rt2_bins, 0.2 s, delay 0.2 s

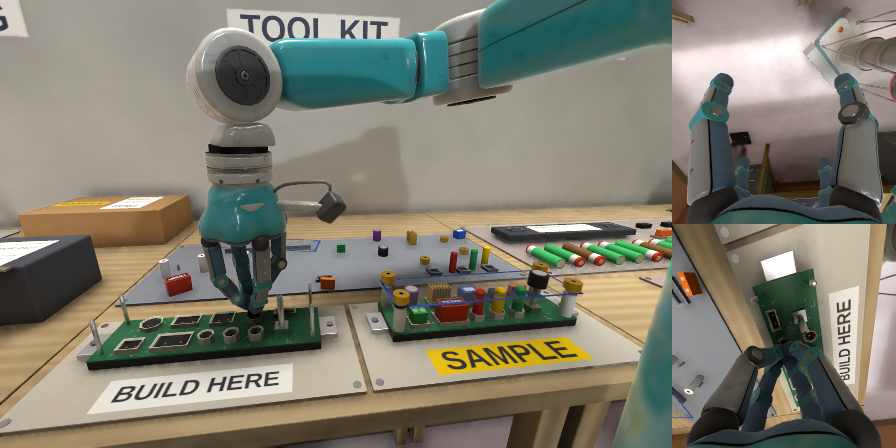R 396 -198 892, 2 0 -100, 15 99 0, 0, tips 0 -5 123, 8 0 125, 0 4 123, -6 0 126. L 309 399 1148, 0 0 -100, 0 -100 0, 126, tips 0 73 123, 73 0 123, 0 -73 123, -73 0 123. Base. Head -46 17. Camera 140 -67 1059, 67 -69 -29, -72 -70 0

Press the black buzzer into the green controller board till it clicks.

0 129 128 129 128 128 128 242 128 119 130 139 128 132 128 139 131 115 128 131 128 128 128 128 128 128 0 128 128 128 128 128 128 128 128 128 128 128 128 128 128 128 128 128
